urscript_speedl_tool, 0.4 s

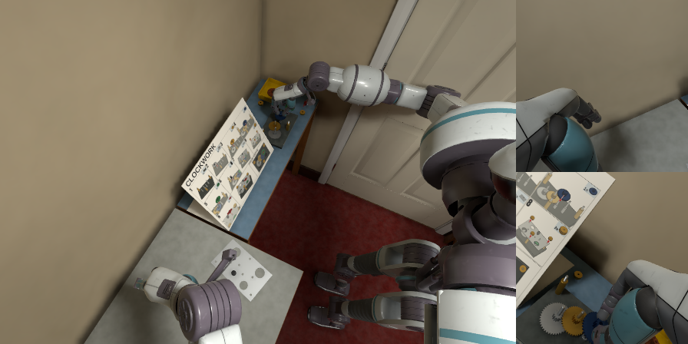R 121 995 848, -2 100 0, -96 -2 29, 1, tips 21 44 153, 24 74 154, 9 56 78. L -176 747 85, 0 100 0, 96 0 -28, 119, tips 21 14 152, 30 -130 154, 6 -130 154. Base. Camera 1897, 2 88 48, 100 -2 0

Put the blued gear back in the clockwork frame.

speedl(in_tool([-0.001, -0.003, 0.005, 0.02, 0.03, 0.00]), a=5) # right
rq_move(255) # right
set_thumb([0.000, 0.000, 0.000]) # right
set_index([0.000, 0.000, 0.000]) # right
set_middle([0.000, 0.000, 0.000]) # right
speedl(in_tool([0.000, 0.000, 0.000, 0.00, 0.00, 0.00]), a=5) # left
rq_move(0) # left
set_thumb([0.000, 0.000, 0.000]) # left
set_index([0.000, 0.000, 0.000]) # left
set_middle([0.000, 0.000, 0.000]) # left
set_base([0.000, 0.000, 0.000])
